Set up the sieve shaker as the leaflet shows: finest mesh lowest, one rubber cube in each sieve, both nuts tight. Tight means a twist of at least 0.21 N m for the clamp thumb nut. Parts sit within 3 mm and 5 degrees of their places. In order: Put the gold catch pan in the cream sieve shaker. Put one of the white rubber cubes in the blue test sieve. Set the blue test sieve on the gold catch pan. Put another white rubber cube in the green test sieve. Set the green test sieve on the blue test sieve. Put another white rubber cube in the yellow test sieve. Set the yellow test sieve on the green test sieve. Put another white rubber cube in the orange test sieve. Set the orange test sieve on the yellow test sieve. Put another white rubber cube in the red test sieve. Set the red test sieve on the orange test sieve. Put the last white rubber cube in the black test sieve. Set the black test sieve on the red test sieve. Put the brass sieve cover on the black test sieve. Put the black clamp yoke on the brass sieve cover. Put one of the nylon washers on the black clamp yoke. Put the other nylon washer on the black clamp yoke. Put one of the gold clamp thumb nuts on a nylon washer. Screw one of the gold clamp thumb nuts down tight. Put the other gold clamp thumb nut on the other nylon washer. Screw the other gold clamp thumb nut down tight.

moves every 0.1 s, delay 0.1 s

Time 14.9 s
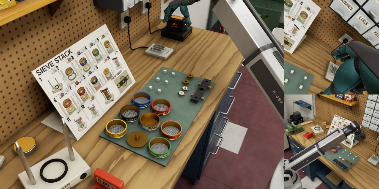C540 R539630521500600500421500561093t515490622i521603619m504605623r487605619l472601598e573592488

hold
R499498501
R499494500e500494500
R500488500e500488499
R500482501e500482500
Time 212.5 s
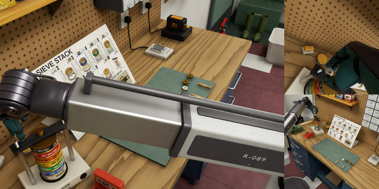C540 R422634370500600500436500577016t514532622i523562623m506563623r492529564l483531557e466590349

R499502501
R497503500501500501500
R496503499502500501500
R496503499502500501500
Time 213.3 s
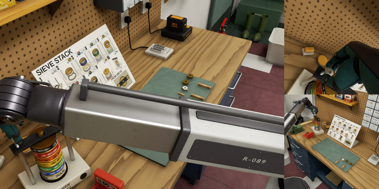C540 R419636369499600504436496577016t514532622i523562623m506563623r492529565l483531558e465593346

R498504500501500500500
R499504501
R500504501
R501503502
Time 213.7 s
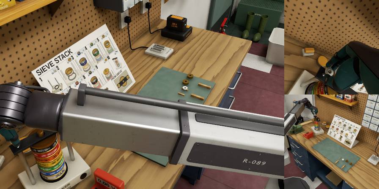C540 R418638368499600505436495576016t514532622i523562623m506563623r492529565l483531558e464594345

R500503502
R500504502
R500505501
R500506501
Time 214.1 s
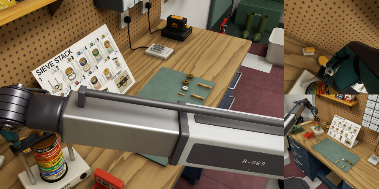C540 R418640368498600505436495576016t514532622i523562623m506563623r492529565l483531558e464596345

R500506501t501506499r500500499l501500502
R500505501
hold
hold
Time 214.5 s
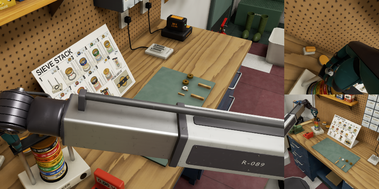C540 R418642368498600505436495577016t515532622i523562623m506563623r492529565l483531558e464598345

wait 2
R501500502
hold
R501500502
hold
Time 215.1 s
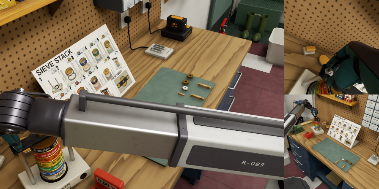C540 R418642368498600505436495576016t515532622i523562623m506563623r492529565l483531558e464598345

hold
hold
Rt500505498m500496498r500500499
Rt500502500i500499500m500499500l500500501
Rt500499500i500501500m500501500r500500499l500500499
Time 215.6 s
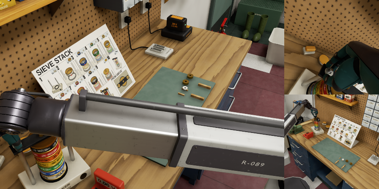C540 R418642368498600505436495576016t515531622i523562623m506563623r492529566l483531558e464598345

Rr500500499l500500499
Rt500499500i500501500m500501500r499500500l501500500
Rt500499500i500502500m500501500r500500501l500500501
Rt500497500i500504500m500503500r500500501
